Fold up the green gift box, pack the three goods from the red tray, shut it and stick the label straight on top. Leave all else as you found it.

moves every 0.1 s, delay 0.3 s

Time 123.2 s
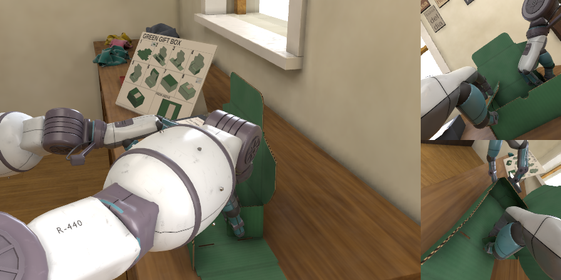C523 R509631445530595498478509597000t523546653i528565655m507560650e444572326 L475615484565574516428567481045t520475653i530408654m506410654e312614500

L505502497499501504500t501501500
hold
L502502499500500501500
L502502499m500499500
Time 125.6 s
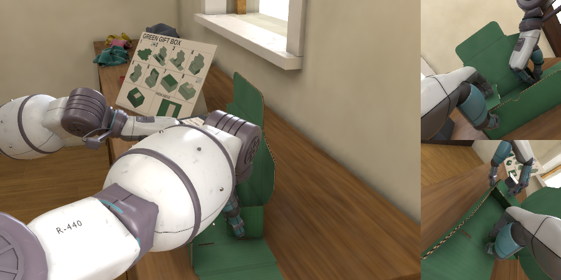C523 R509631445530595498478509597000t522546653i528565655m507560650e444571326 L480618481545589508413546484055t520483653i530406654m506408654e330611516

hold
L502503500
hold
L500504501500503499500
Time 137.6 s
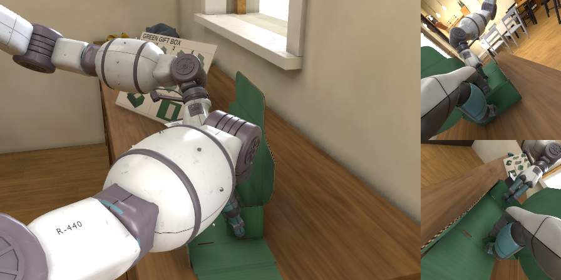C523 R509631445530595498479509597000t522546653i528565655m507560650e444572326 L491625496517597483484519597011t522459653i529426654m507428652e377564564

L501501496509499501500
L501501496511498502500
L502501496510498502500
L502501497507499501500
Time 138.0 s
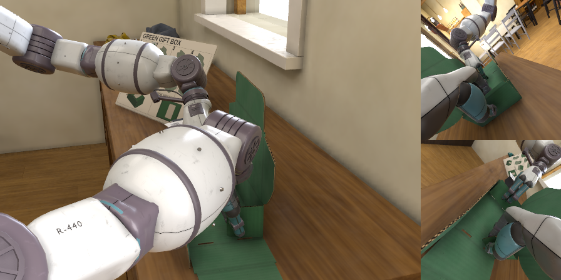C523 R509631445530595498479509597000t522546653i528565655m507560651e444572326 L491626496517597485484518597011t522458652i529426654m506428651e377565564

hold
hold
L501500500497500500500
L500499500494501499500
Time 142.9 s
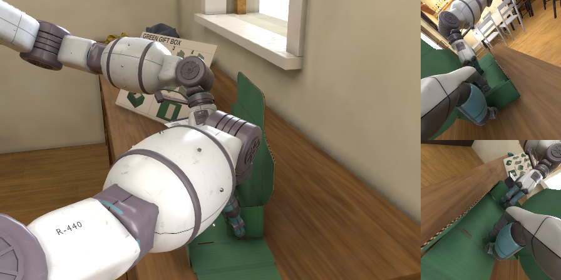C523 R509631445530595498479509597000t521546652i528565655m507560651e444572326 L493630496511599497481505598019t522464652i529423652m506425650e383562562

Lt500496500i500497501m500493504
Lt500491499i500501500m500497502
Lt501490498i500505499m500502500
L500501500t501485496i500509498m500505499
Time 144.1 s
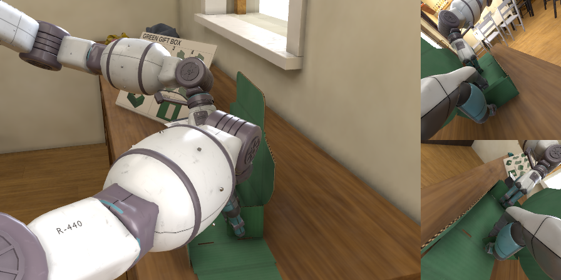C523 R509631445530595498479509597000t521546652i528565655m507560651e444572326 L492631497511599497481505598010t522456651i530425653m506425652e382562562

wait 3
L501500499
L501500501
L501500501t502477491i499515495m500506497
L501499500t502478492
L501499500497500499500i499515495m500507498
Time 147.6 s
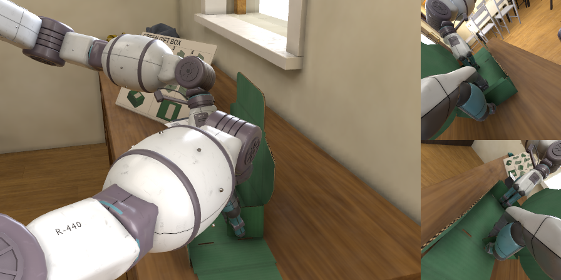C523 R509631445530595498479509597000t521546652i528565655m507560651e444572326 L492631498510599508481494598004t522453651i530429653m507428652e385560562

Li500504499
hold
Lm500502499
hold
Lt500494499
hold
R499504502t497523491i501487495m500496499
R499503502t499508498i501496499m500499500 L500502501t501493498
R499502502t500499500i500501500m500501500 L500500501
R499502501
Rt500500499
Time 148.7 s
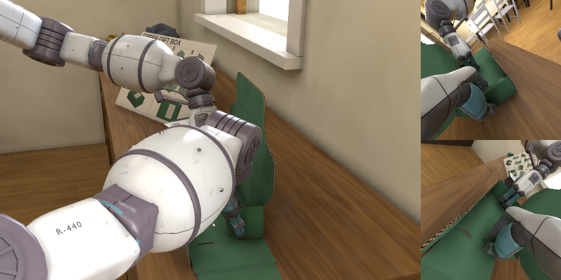C523 R509631445530595498479509597000t521546653i528565655m507560651e444572326 L492632498510599508481494598005t521454652i530428653m506428652e385560562

Ri500501500m500501500
Rt500498500i499503500m500504500 L500500500
Rt500494500i500511500m500510501
Rt500489500i501514499m500514502
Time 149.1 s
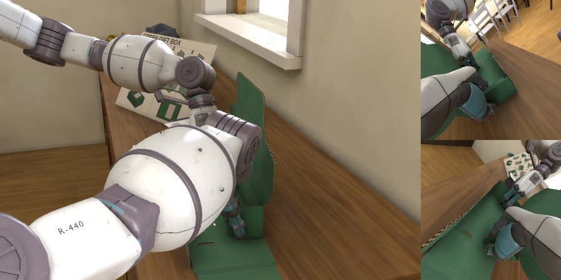C523 R509632445530596498478509597001t521543653i528567655m507561651e444572326 L492631498509599508481494598005t521454652i530428653m506428652e385560563

R499500500t500489501i502512500m499516503
Rm499511502
R499500499t500497500m499506501
hold
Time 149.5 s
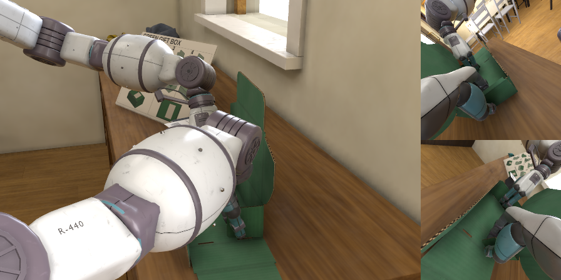C523 R509632445530596498478509597016t521537653i528577655m507571652e444572326 L492631498509599508481494598005t521454652i530428653m506428652e385559563

hold
Rm500501500
R500489500 L500501500
R500468500
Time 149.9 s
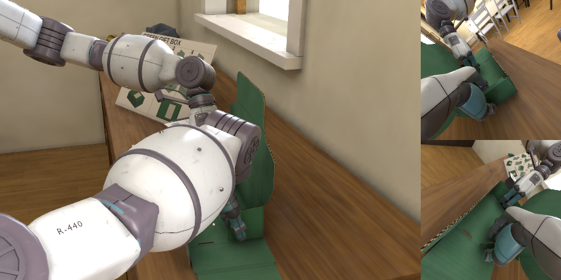C523 R509631445530596498478509597032t521530653i529583655m506582654e444572326 L492631498509599508481494598005t521454652i530428653m506428652e385559563

R499455500500501500500
R496457500501503501500
R491469500503507501500
R485481499505512502500t500501500
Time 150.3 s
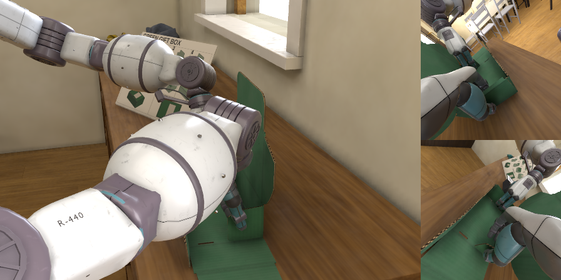C523 R509623445530595498478509597032t522530653i529583655m506583654e445570325 L492631498509599508481494598005t521454652i530428653m506428652e385560562

R481491499507516502500t500502500
R480493499507517502500
R480493499507517502500
R480492499508517501500
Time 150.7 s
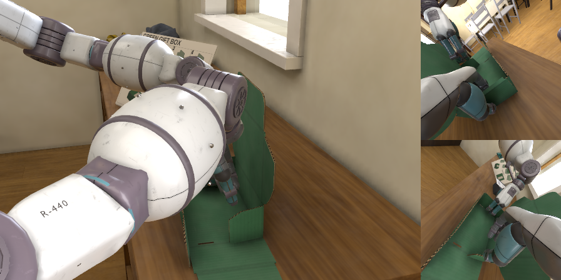C523 R504611445528596499491503600032t522531653i529583655m506583654e444567321 L492631498509599508481494598005t521454652i530428653m506428652e385560562

R480493499508517501500
R480493499507516502500
R480493499507516502500
R480493499507517501500
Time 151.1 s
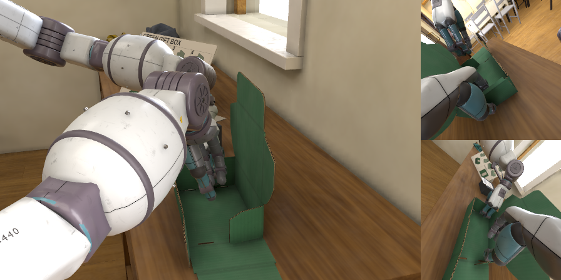C523 R496607445526597503517492598030t522532653i529583655m506583654e436571315 L492631498509599508481494598005t521454652i530428653m506428652e385560562

R479492499507517501500
R479492500507516501500
R480493500507516502500
R480493500507517502500
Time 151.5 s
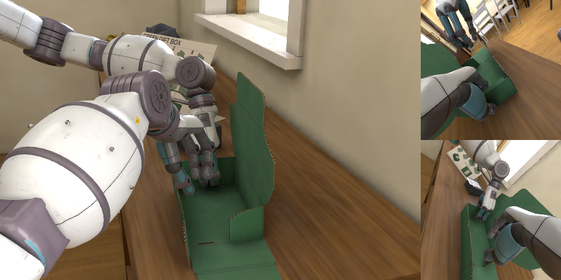C523 R487604444524597508541483590030t522532653i529583655m506583654e426578312 L492631498509599508481494598005t521454652i530428653m506428652e385560562

R480493499506517501500e473522509
R479493499506517501500
R479492499507517501500
R479493500507517502500
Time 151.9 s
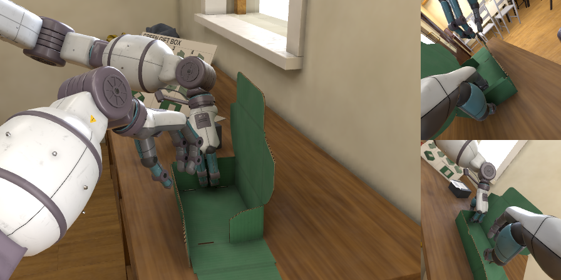C523 R478600444524596513562475575030t522532653i529583655m506583654e414587314 L492631498509599508481494598005t521454652i530428653m506428652e385560562

R484494500505513501500
hold
hold
R501502500499500500500
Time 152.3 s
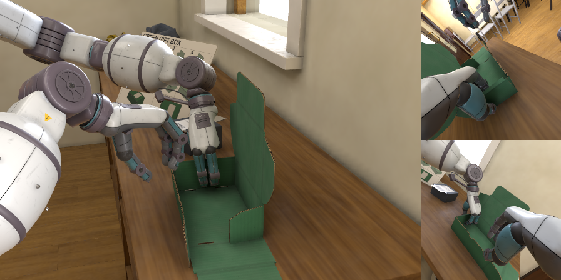C523 R470597444525595517578470554030t522532653i529583655m506583654e401597319 L492631498509599508481494598005t521454652i530428653m506428652e385560562

R500501500
Rt505503501i501506500m500501501
Rt534518497i502531500m500517505
Rt558541482i504557492m499550504 Lt502493498
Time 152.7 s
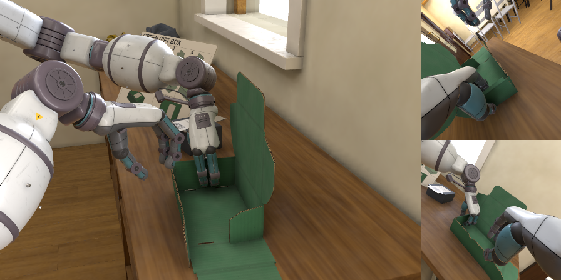C523 R469597444526595517580469552030t522532653i529583655m506583654e398599321 L492631498509599508481494598005t521454652i530428653m506428652e385560562

Rt556561462i506576472m500583486
Rt524570448i505555472m501576475
Rt494557455i503529479m501551470
Rt488530475i502510491
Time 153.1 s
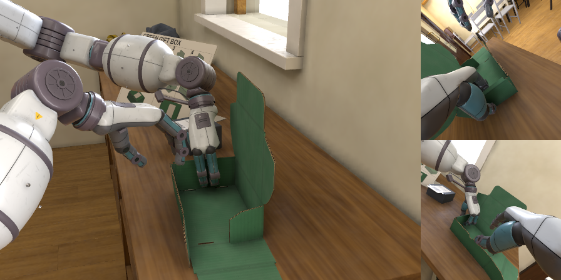C523 R469597444526595517580469552045t571559644i532629652m505620660e398599321 L492631498509599508481494598005t522454652i530428653m506428652e385560562

Rt492508495i501502498m500506493
Rt498494509i502491508m500471519
Rt491485518i503484513m501402521
Rt479479520i503470520m501371473
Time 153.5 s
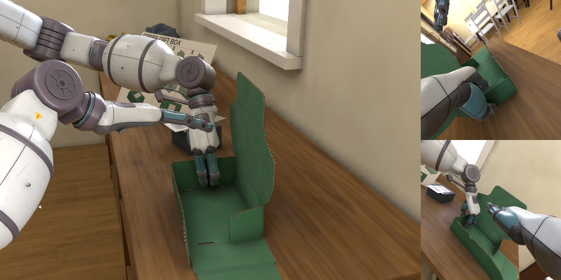C523 R469597444526595517580469552035t579624593i537673625m506687629e398599321 L492631498509599508481494598005t522454652i530428653m506428652e385560562

Rt469479515i502475515m501406429
Rt477488506
Rt488497498i500492504
Rt497497499m500500492
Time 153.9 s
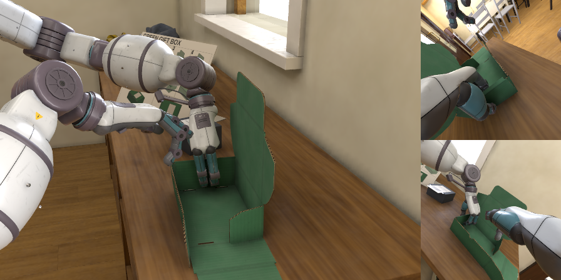C523 R469597444526595517580469552000t562606614i540648643m507563629e398599321 L492631498509599508481494598005t522454652i530428653m506428652e385560562

Rt500496501
R497505510t500496502
R493515527t500498501
R490522540t499500500
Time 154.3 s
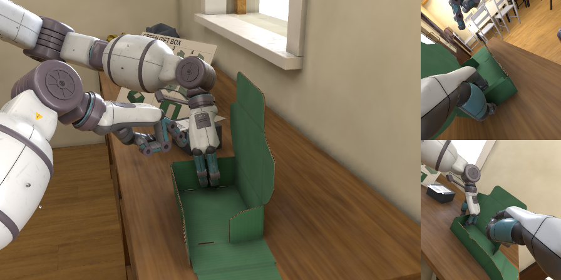C523 R469597444526595517580469552000t545599616i541636650m507550581e398599321 L492631498509599508481494598005t522454652i530428653m506428652e385560562

R489523544e493518540
R490523544e494515538
R492524542e493514537
R498526540e495511534
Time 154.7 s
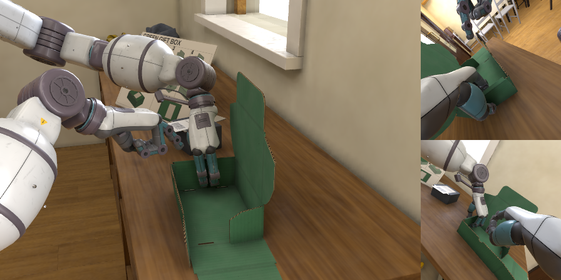C523 R466603456525595517580470552000t544596617i541636650m507550580e396605331 L492631498509599508481494598005t522454652i530428653m506428652e385560562

R508529537e500508531
R512526527e502504522
R508520513e499502508
R503512502e497500499
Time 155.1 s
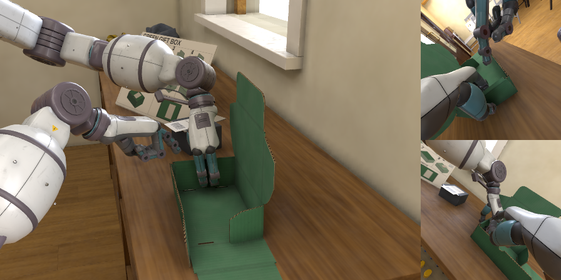C523 R464614473526595516580470552000t544596617i541636650m507550580e394611347 L492631498509599508481494598005t522454652i530428653m506428652e385560562

R500510498e495500496
R499510498i499500500e496500497
R500512500i499498501e497500498
R501513500i499496502e498501500 Lm500502500
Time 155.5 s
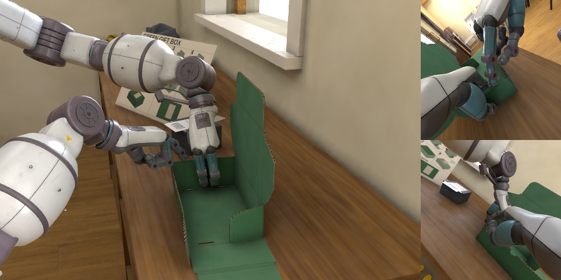C523 R467621479526595517580469552000t544596617i541637649m507550580e394612352 L492631498509599508481494598005t522454652i530428653m506428652e385560562

R501514499i499494502e499501500
R502514498i499493503e501500501 Lt502492498
R502512499e503500503
R502511499496501504500i500491504e505500505
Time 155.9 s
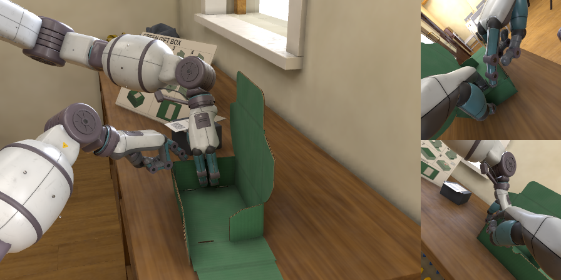C523 R466623479528594519579466551000t544596617i540642647m507550580e392612351 L492631498510599508481494598005t521454652i530428653m506428653e385559562

Ri500490504
Ri500489505
R503510500i499488505 Lm500502499
Ri499487505 Lt503491497
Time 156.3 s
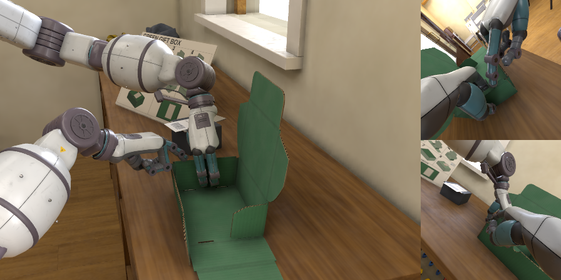C523 R466624479529593520578465551000t544596617i541644646m507550580e390612349 L492631498510599508481494598005t521454652i530428653m506428653e385560562

R502512499i498486505
R500516497i498485506
R499519496i498482507
R500520497i498479508
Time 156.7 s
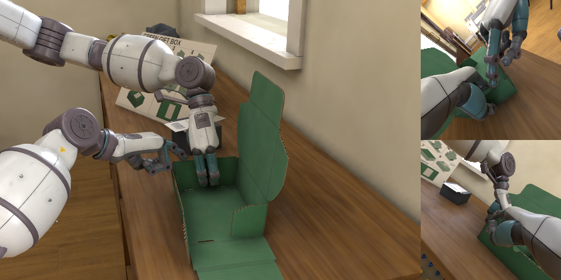C523 R466624479529593521578464551000t544596617i541643647m507550580e390612350 L492631498510599508481493598005t521454652i530428653m506428653e385560562

hold
Ri498475509
Ri498474509
Ri498473510
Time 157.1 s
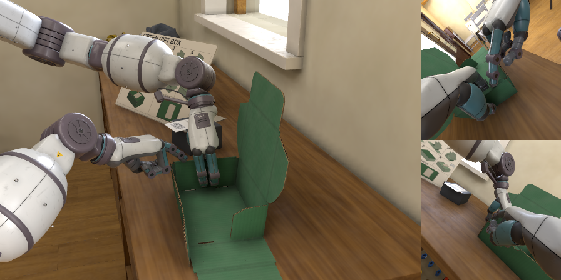C523 R466625478531593522578462550000t544596617i541646645m507550580e388612348 L492631498510599509481493598005t521454652i530428653m506428653e385560562

Ri498471510
Ri498470510
Ri498469510
R501517499i498467510 Lt504484495i500509497m500505498
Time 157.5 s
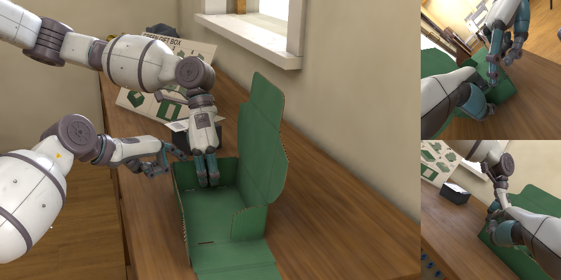C523 R466625478531592522578462550000t544596617i540646645m507550580e388612348 L492631498510599509481493598005t521454652i530428653m506428653e385560562

Ri498466510 Lt505474490i499516494m500508496
Ri498465510 L500500501
Ri498463510 Lt505474490m500509496
Ri498465510 L501500500
Ri497464509 L501500500
Ri497463509 Lm501509496
Ri497462509
hold
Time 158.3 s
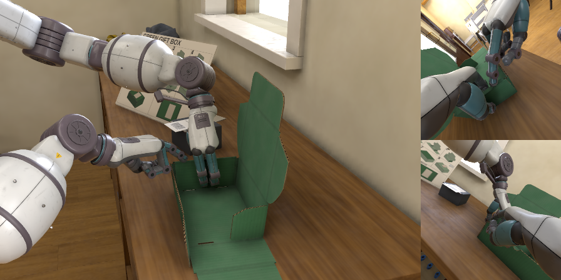C523 R466625478531592523578461549000t544596617i541644646m507550580e388612348 L492631498509599508481493598003t521453652i528429653m505429653e385560562

Ri497462509
Ri497461509
hold
Ri497460509
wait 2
R500506499
